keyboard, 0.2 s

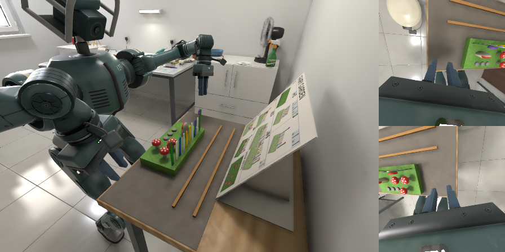R -162 300 285, 20 96 19, -28 24 -93, 24. L 63 303 759, -1 96 -27, -54 -23 -81, 24. Base. Camera 432, 0 54 84, 100 0 0

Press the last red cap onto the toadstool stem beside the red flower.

esc
